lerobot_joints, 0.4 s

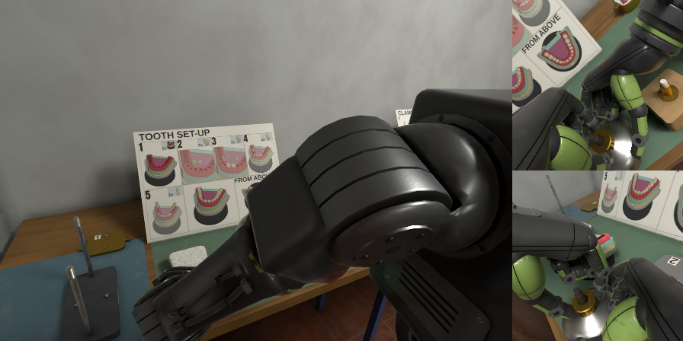R joints 38 22 -67 94 87 -44 11, 335 113 26, -59 53 -62, 67 75 0, 46, tips 17 5 124, 16 88 125, 6 44 72, -10 40 63, -21 40 57. L joints 23 36 -59 141 4 -105 70, 328 118 50, 0 -1 -100, -100 -8 0, 15, tips 15 -25 124, 15 -66 126, 7 -44 63, -10 -42 57, -22 -41 51. Torso joints 472. Base. Camera -128 350 482, 89 -22 -41, -23 -97 4
{"right_j1.pos": 37.6, "right_j2.pos": 22.4, "right_j3.pos": -66.7, "right_j4.pos": 93.6, "right_j5.pos": 87.0, "right_j6.pos": -43.9, "right_j7.pos": 11.3, "right_grip.pos": 48, "right_thumb_x.pos": 17.5, "right_thumb_y.pos": 4.7, "right_thumb_z.pos": 124.3, "right_index_x.pos": 16.4, "right_index_y.pos": 88.3, "right_index_z.pos": 125.0, "right_middle_x.pos": 5.9, "right_middle_y.pos": 43.7, "right_middle_z.pos": 71.9, "right_ring_x.pos": -9.8, "right_ring_y.pos": 40.3, "right_ring_z.pos": 63.4, "right_little_x.pos": -21.4, "right_little_y.pos": 39.6, "right_little_z.pos": 57.2, "left_j1.pos": 22.7, "left_j2.pos": 35.6, "left_j3.pos": -58.8, "left_j4.pos": 140.6, "left_j5.pos": 3.7, "left_j6.pos": -105.0, "left_j7.pos": 69.6, "left_grip.pos": 16, "left_thumb_x.pos": 14.6, "left_thumb_y.pos": -25.1, "left_thumb_z.pos": 124.3, "left_index_x.pos": 15.0, "left_index_y.pos": -66.1, "left_index_z.pos": 125.7, "left_middle_x.pos": 6.9, "left_middle_y.pos": -44.4, "left_middle_z.pos": 63.1, "left_ring_x.pos": -10.4, "left_ring_y.pos": -42.1, "left_ring_z.pos": 56.6, "left_little_x.pos": -21.7, "left_little_y.pos": -41.2, "left_little_z.pos": 51.3, "t1.pos": 472.4, "forward.pos": 0.0, "left.pos": 0.0, "turn_left.pos": 0.0}

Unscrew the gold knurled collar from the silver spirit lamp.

{"right_j1.pos": 37.4, "right_j2.pos": 22.4, "right_j3.pos": -66.9, "right_j4.pos": 93.4, "right_j5.pos": 86.7, "right_j6.pos": -43.8, "right_j7.pos": 11.1, "right_grip.pos": 45, "right_thumb_x.pos": 14.5, "right_thumb_y.pos": 6.7, "right_thumb_z.pos": 124.3, "right_index_x.pos": 15.4, "right_index_y.pos": 87.3, "right_index_z.pos": 125.0, "right_middle_x.pos": 5.9, "right_middle_y.pos": 43.7, "right_middle_z.pos": 72.0, "right_ring_x.pos": -9.9, "right_ring_y.pos": 40.2, "right_ring_z.pos": 63.5, "right_little_x.pos": -20.7, "right_little_y.pos": 39.4, "right_little_z.pos": 56.6, "left_j1.pos": 22.9, "left_j2.pos": 35.8, "left_j3.pos": -58.6, "left_j4.pos": 140.7, "left_j5.pos": 4.4, "left_j6.pos": -104.9, "left_j7.pos": 69.1, "left_grip.pos": 14, "left_thumb_x.pos": 14.6, "left_thumb_y.pos": -24.0, "left_thumb_z.pos": 124.3, "left_index_x.pos": 14.9, "left_index_y.pos": -67.2, "left_index_z.pos": 125.7, "left_middle_x.pos": 6.9, "left_middle_y.pos": -44.5, "left_middle_z.pos": 63.1, "left_ring_x.pos": -10.4, "left_ring_y.pos": -41.3, "left_ring_z.pos": 56.4, "left_little_x.pos": -21.3, "left_little_y.pos": -41.2, "left_little_z.pos": 51.1, "t1.pos": 472.3, "forward.pos": 0.0, "left.pos": -0.2, "turn_left.pos": 0.0}
